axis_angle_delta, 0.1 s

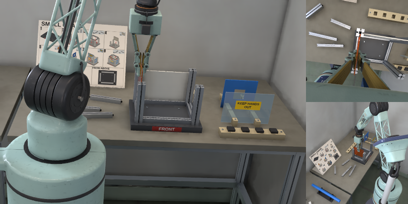R 529 -279 214, 0 0 -100, 0 -100 0, 3. Base. Camera -1125 -116 888, 89 -12 -44, -9 -99 9

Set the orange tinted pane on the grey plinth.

position: 0.0 0.0 -3.2; rotation: -0.57 -0.81 0.15 0.4; gripper: 0.0
base: 0.0 0.0 0.0
